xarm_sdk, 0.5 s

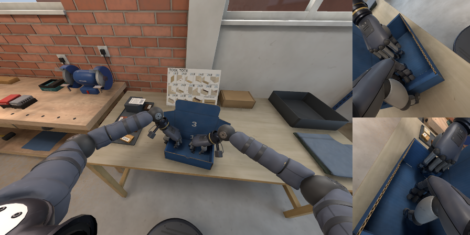R 501 -29 18, 1 0 -100, 13 99 0, 21, tips 15 29 124, 21 65 125, 4 66 125, -13 66 122, -28 68 109. L 505 122 38, 1 15 -99, 3 99 15, 31, tips 15 -24 124, 21 -70 125, 4 -72 125, -12 -70 122, -28 -70 109. Base. Head 11 43. Camera 129 16 617, 72 15 -68, 20 -98 0
right.set_servo_cartesian([501.2, -29.0, 17.7, 179.9, 0.4, 172.6])
right.set_gripper_position(190)
right.move_thumb(15.0, 29.1, 124.3)
right.move_index(20.9, 65.3, 125.4)
right.move_middle(3.6, 65.9, 125.2)
right.move_ring(-12.5, 65.5, 121.6)
right.move_little(-27.6, 67.6, 109.1)
left.set_servo_cartesian([504.7, 121.7, 38.2, 171.3, 0.3, 178.4])
left.set_gripper_position(279)
left.move_thumb(15.2, -24.4, 123.5)
left.move_index(20.9, -70.0, 124.9)
left.move_middle(4.3, -71.8, 124.8)
left.move_ring(-12.1, -70.5, 121.5)
left.move_little(-27.9, -70.3, 109.4)
base.move(0.0, 0.0, 0.0)
head.move(11.5, 43.1)

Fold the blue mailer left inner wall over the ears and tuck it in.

right.set_servo_cartesian([501.0, -29.8, 9.6, 180.1, 0.2, 172.6])
right.set_gripper_position(230)
right.move_thumb(15.9, 27.0, 125.1)
right.move_index(20.9, 68.4, 126.3)
right.move_ring(-12.5, 66.3, 121.4)
right.move_little(-27.0, 68.1, 109.2)
left.set_servo_cartesian([505.9, 128.6, 32.9, 173.0, 0.2, 178.4])
left.set_gripper_position(81)
left.move_thumb(15.1, -34.3, 122.3)
left.move_index(20.8, -62.1, 123.9)
left.move_middle(4.3, -65.7, 123.8)
left.move_ring(-12.0, -69.0, 121.7)
left.move_little(-28.0, -65.6, 109.4)
